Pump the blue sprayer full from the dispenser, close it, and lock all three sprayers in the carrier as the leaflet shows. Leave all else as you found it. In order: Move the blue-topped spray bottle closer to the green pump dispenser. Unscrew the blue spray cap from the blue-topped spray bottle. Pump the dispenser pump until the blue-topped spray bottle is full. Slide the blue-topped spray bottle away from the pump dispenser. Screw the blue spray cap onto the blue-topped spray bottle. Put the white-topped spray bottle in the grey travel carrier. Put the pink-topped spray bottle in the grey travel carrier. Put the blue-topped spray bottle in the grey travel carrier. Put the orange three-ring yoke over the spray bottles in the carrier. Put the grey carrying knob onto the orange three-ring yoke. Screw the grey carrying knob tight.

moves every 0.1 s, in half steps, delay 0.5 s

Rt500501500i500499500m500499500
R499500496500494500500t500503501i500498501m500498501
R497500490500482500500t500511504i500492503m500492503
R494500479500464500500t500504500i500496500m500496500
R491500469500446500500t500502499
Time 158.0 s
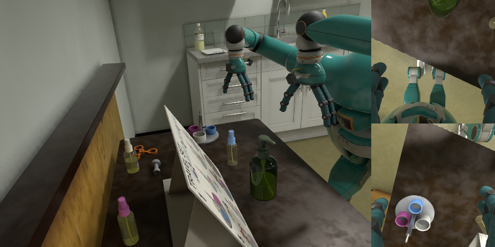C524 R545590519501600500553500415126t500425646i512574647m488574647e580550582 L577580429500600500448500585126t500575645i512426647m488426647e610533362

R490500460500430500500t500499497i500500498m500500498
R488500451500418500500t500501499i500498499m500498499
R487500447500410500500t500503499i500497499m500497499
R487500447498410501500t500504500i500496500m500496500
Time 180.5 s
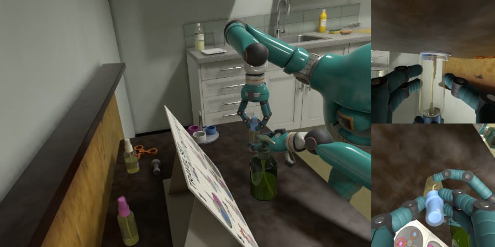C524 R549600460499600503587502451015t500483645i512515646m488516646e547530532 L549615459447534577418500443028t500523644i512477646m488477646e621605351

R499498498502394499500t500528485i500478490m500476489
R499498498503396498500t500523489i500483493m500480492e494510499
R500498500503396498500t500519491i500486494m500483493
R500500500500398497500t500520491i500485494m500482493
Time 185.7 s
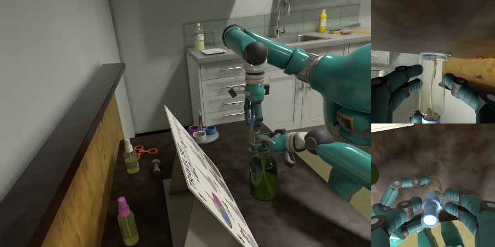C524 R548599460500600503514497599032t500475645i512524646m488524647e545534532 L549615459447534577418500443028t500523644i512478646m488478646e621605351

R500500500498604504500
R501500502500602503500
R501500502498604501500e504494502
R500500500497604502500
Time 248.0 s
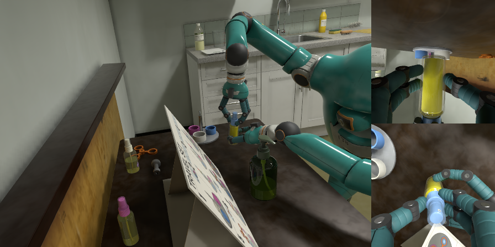C524 R534600474495599510584509447014t500485644i512515645m488516646e554524539 L534614474447535578417501444028t500523645i512479646m488478646e607603367

Lt500501500i500499500m500499500
Lt500502500i500498500m500498500
Lt500503500i500498500m500497500
Lt500504500i500497500m500496500
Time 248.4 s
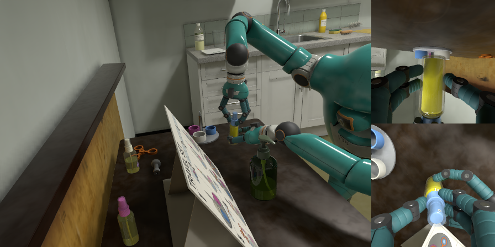C524 R534600474495599510584509447014t500485643i512515646m488516646e554524539 L534614474447535578418501443028t500523645i512479646m488478646e607603367

Lt500510500i500491500m500491500
Rt500522489i500482492m500479491 Li500491500
Rt500519492i500485494m500482493 Lt500506501
hold
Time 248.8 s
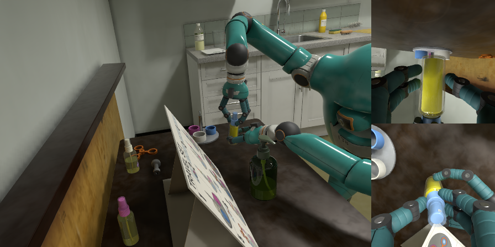C524 R534600474496599510584509447014t500485643i512515645m488517646e554524539 L534614474447535578417501444033t500526645i512476646m488475647e607603367

Li500498500
hold
L502498496
L509494488
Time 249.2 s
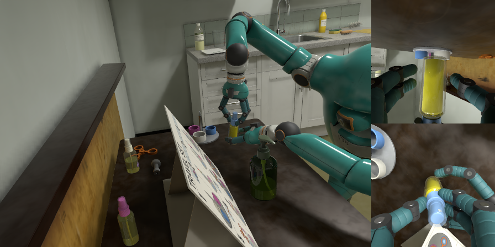C524 R534600474495599510584509447014t500484644i512515646m488517646e554524539 L534615474447535578417501444050t500535645i512468646m488467647e607603367

L516488475
L526480455496500498500e519476455
Re497506502 L531476438491500494500e522456440
L529474430487500490500e519442443
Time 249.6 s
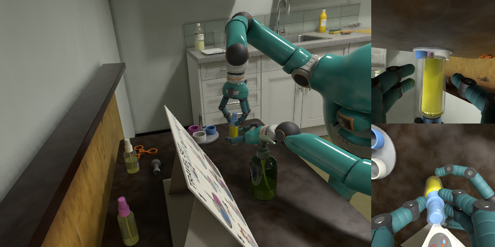C524 R534600474495599510584509447015t500484644i512515646m488517646e554524539 L534614474447535578417501444052t500535646i512466646m488466647e607603367

L522476430483500488500e517434447
L515480443483500488500
L508490464486502491500
L504494482492502493500
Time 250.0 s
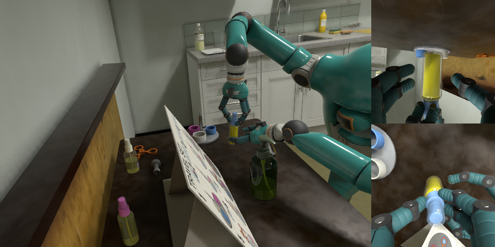C524 R534600474495599510584509447015t500484644i512515646m488517646e554524539 L539611465448538576418500443052t500535646i512466646m488466647e611598358

hold
hold
hold
R500494500e506486498 L498496501498500501500e502514506
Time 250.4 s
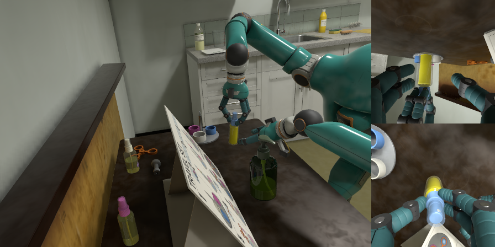C524 R534600474495599510584509447015t500484644i512515646m488517646e554525539 L543607453451550571418501443052t500535646i512466646m488466647e614587349

R500480500e518458491 L498482501e505532516
R500462500e531430484 L500462500e509534526
R500448500500500503500t500521489m500481492e537416482 L500450500e509522528
R500442500t500524487i500482492m500479491e538416481 L500446500e508506530
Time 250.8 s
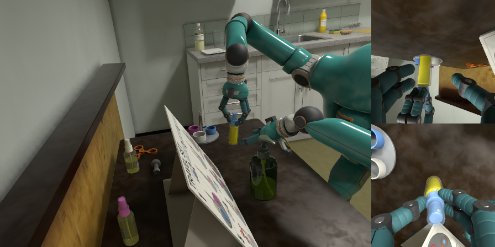C524 R534600474495599510584509447015t500484644i512515646m488517646e554525539 L543607452452552571417501444052t500535646i512466646m488466647e614586349

R501450502t500527485i500479491m500476489e533424480 L500452500e508496524
R500460500t500528484i500478490m500475488e527430477 L500462500e511490521
R500468500e522432473 L500468500e514490522
R500482500502500499500e512450476 L500484500e515500523
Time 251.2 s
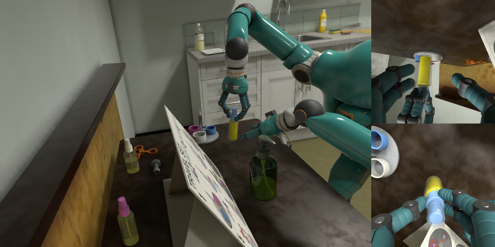C524 R534593474495599509584510447015t500484644i512515646m488517646e559512536 L543599452452552571417500444052t500535646i512466646m488466647e615591354

R500498500 L500498500e511512517
hold
hold
hold
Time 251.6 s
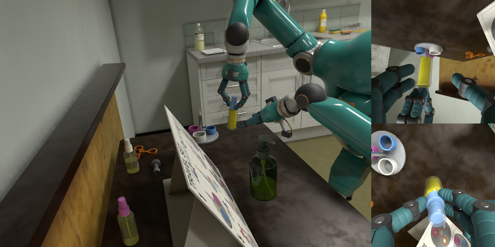C524 R534583474494599509584510447014t500485644i512515645m488517646e566496532 L543590452452552571417500444052t500535646i512466646m488466647e617589359

hold
L500500500 B500500496
B502498482
B503496465
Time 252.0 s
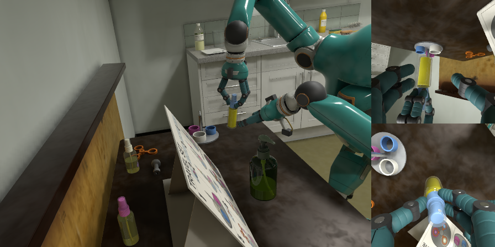C524 R534583474495599510584510447014t500485644i512515645m488517646e566494530 L543590452452552571417501444052t500535646i512466646m488466647e618591361

B504494453
B504494453
B503496464
B501498482
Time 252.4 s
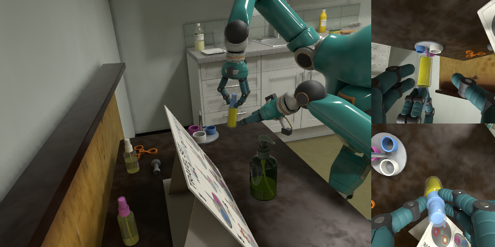C524 R534583477495599510583510445014t500485644i512515645m488517646e567494532 L542590454453552572416500445052t500535646i512466646m488466647e616591362

hold
B500500500
B501500497
B501499494
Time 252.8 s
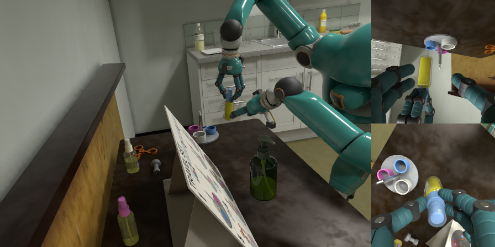C524 R533583495497599510575509435014t500485644i512515645m488517646e573494545 L539590471463552577410500457052t500535646i512466646m488466647e600591370

B501499492
B500499491
B501499490
B501499489
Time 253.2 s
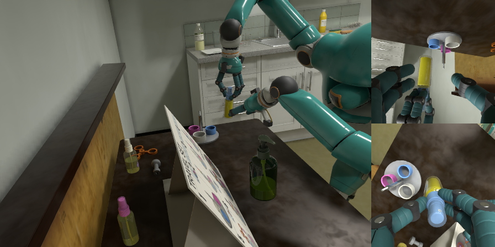C524 R534583496497599511575510434014t500485644i512515645m488517646e574494546 L539590472464552577409500458052t500535646i512466646m488466647e598591371

B501498487
B501498485
B501498485
B501498484
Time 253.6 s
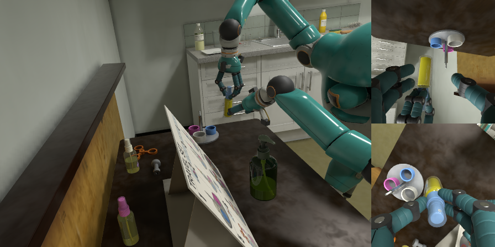C524 R534583499497599511573510432014t500485644i512515645m488517646e575494548 L538590476466552578408500460052t500535646i512466646m488466647e595591372

B502498484
B502498483
B502498482
B501498482
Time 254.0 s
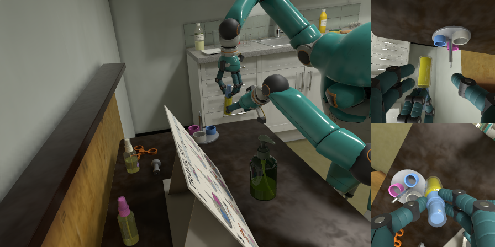C524 R535583505497599511570510429014t500485644i512515645m488517646e578494552 L538590481469552580407500464052t500535646i512466646m488466647e591591376

B501498482
B501498483
B502498483
B502498483
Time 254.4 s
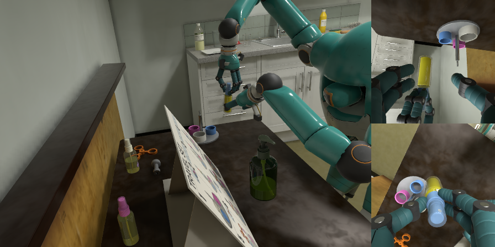C524 R536583512498599511566510426014t500485644i512515645m488517646e581494556 L538590488474552581405500469052t500535646i512466646m488466647e585591380

B501498484
B501499485
B501499486
B501499486
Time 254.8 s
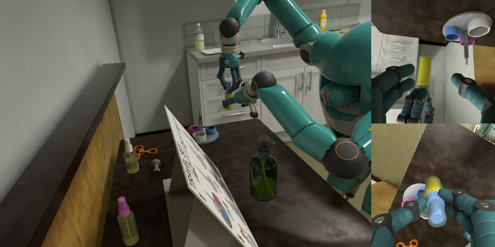C524 R537583519498599511562510422014t500485644i512515645m488517646e585494561 L538590495478552582404500474052t500535646i512466646m488466647e579591384

B501498488
B501498490
B501499491
B501499492
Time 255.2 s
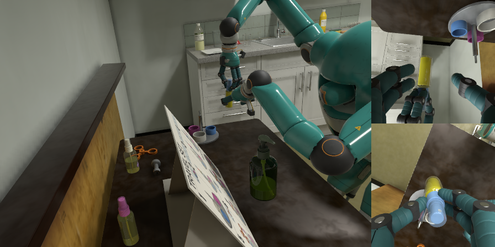C524 R539583525499599511558510419014t500485644i512515645m488517646e589494565 L539590501482552583402500478052t500535646i512466646m488466647e575591388

B501499494
B500500496
B500500497
Rt500527486m500474488
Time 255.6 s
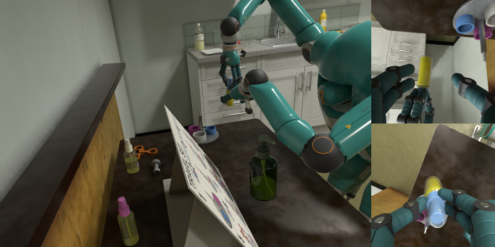C524 R540583529499599511556510418014t500485644i512515645m488517646e591494567 L539590505484552584402500481052t500535646i512466646m488466647e572591391

hold
hold
B500500499
B500500497
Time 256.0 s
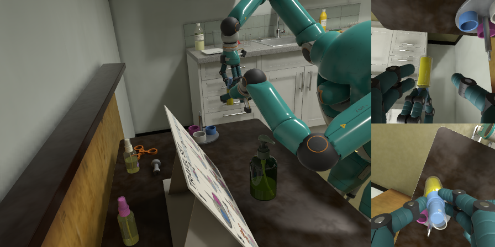C524 R541583531500599511555510417014t500485644i512515645m488517646e592494568 L539590507486552584401500483052t500535646i512466646m488466647e570591393

B500500497
B501499497
B501499496
B500500495
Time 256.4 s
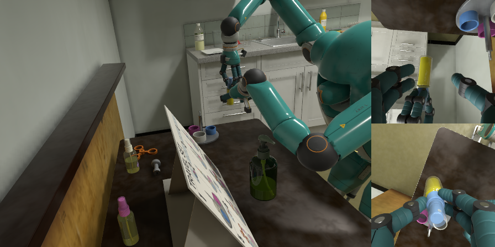C524 R541583531500599511555510417014t500485644i512515645m488517646e593494568 L539590507486552584401500483052t500535646i512466646m488466647e570591393

B500500495
B500499495
B501499494
B501499493
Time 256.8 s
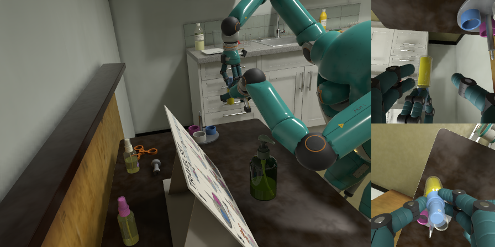C524 R541583532500599511554510416014t500485644i512515645m488517646e593494569 L539590508487552584401500484052t500535646i512466646m488466647e569591394

B501499493
B500499493
B500499493
B501499492
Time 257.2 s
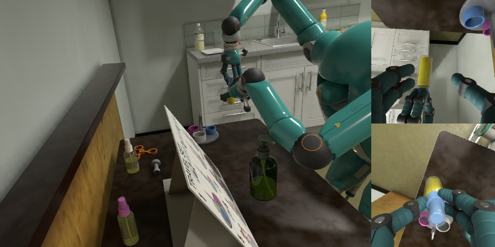C524 R542583534500599511552510415014t500485644i512515645m488517646e595494570 L540590510488552585401500486052t500535646i512466646m488466647e568591396

B501499492
B501500492
B501499491
B501499491
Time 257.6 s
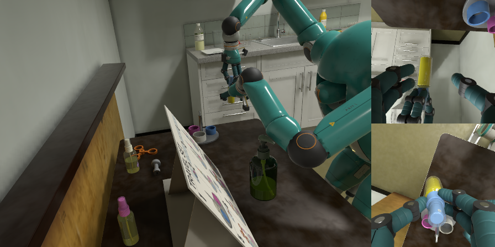C524 R543583537500599511550510414014t500485644i512515645m488517646e597494572 L540590513490552585401500488052t500535646i512466646m488466647e566591398

B500499491
B500499491
B501499491
B501499491
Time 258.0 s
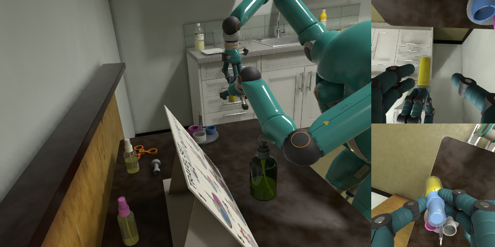C524 R544583540500599511548510413014t500485644i512515645m488517646e599494574 L541590516492552585400500490052t500535646i512466646m488466647e563591400

B501499491
B501499491
B501499491
B501499492
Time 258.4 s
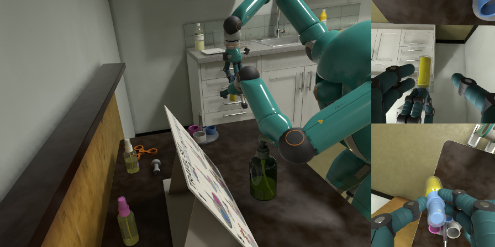C524 R546583543501599511546510412014t500485644i512515645m488517646e601494575 L542590520494552585400500493052t500535646i512466646m488466647e561591403

B501499492
B500499492
B500499492
B501499492
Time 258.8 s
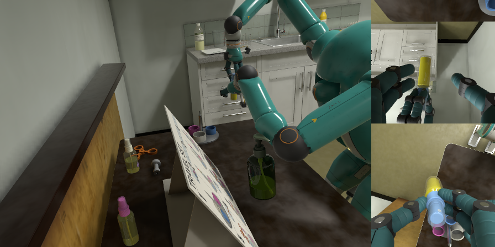C524 R547583547501599511543510410014t500485644i512515645m488517646e603494577 L543590523497552585400500496052t500535646i512466646m488466647e559591406

B501499493
B501499493
B500499494
B500500494
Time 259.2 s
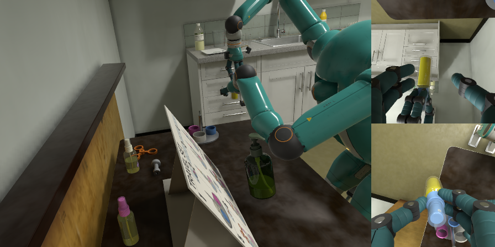C524 R549583550501599511541510409014t500485644i512515645m488517646e606494579 L544590526499552585400500498052t500535646i512466646m488466647e557591409

B500500495
L500500500 B501500495
B501499496
B501499496
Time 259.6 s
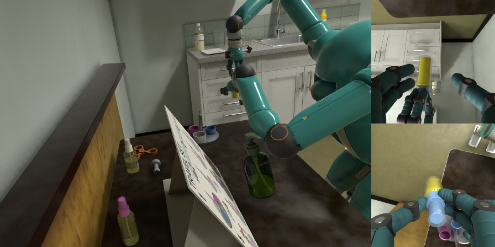C524 R550583552502599511539510409014t500485644i512515645m488517646e608494580 L544590529500552585400500500052t500535646i512466646m488466647e555591411

B500499496
hold
B500500498
hold
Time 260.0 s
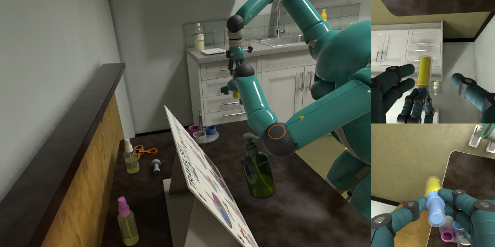C524 R551583554502599511538510408014t500485644i512515645m488517646e609494581 L545590530502552585400500502052t500535646i512466646m488466647e554591413

hold
B500500499
B500500498
B500500496
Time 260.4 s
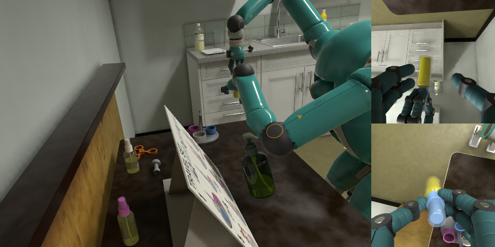C524 R552583555502599511537510408014t500485644i512515645m488517646e610494581 L546590532502552585400500503052t500535646i512466646m488466647e553591414

B501499494
B501499491
B501499489
B501498487
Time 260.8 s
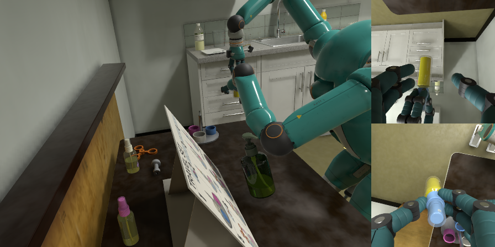C524 R552583555502599511537510408014t500485644i512515645m488517646e610494582 L546590532503552585400500503052t500535646i512466646m488466647e553591414

B501498486
B501498485
B501498484
B502498483
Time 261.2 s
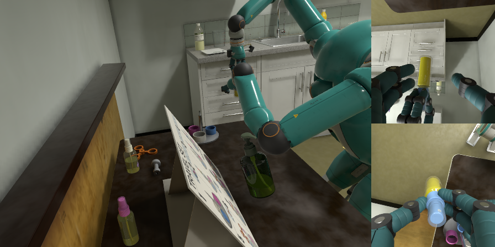C524 R554583558502599511535510407014t500485644i512515645m488517646e612494583 L547590535505552585400500505052t500535646i512466646m488466647e551591417

B502498483
B502498483
B501498484
B501499485
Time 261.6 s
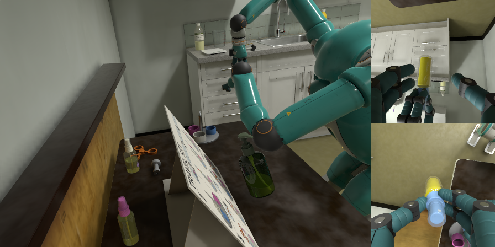C524 R557583563503599511530510405014t500485644i512515645m488517646e617494585 L549590541509552585400500510052t500535646i512466646m488466647e548591422

B501499487
B501499488
B501499490
B501499492
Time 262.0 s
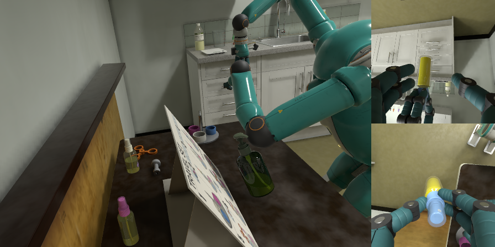C524 R561583569503599511525510404014t500485644i512515645m488517646e622494588 L552590547513552584401500515052t500535646i512466646m488466647e545591429

B500499495
hold
B501499493
B502497478
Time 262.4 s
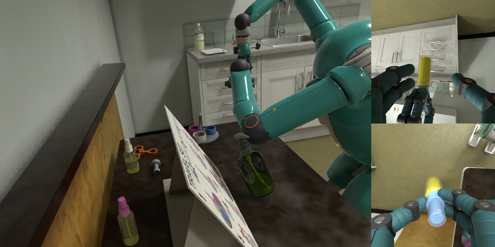C524 R564583572503599511522510403014t500485644i512515645m488517646e625494589 L554590551516552584402500519052t500535646i512466646m488466647e543591433

B503495460
B504494447
B505494444
B505494450
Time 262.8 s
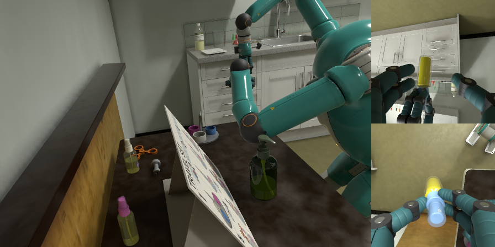C524 R565583574504599511520510403014t500485644i512515645m488517646e627494590 L555590552517552584402500520052t500535646i512466646m488466647e542591435

B503496463
B501498482
hold
hold
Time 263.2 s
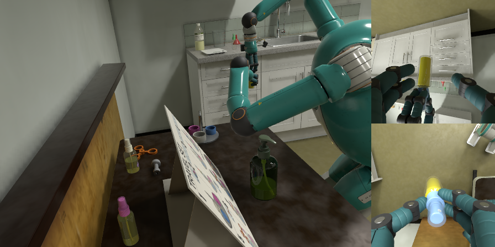C524 R579583588505599510506510401014t500485644i512515645m488517646e642494595 L566590568529552580406500534052t500535646i512466646m488466647e536591453

Ri500479491m500474487
hold
hold
hold
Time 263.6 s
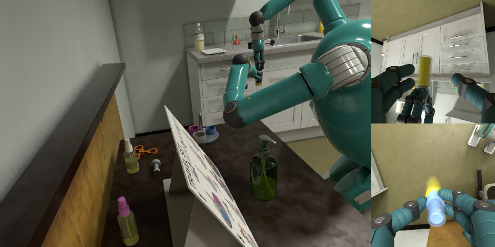C524 R586583594506599509500509400014t500485644i512515645m488517646e650494596 L571590575535552578408500540052t500535646i512466646m488466647e534591462

hold
L491500492497498500500t500499500i500501500m500501500
L478500481493494498500t500493498i500505499m500505499
L459498466486490495500t500496500i500503500m500503500
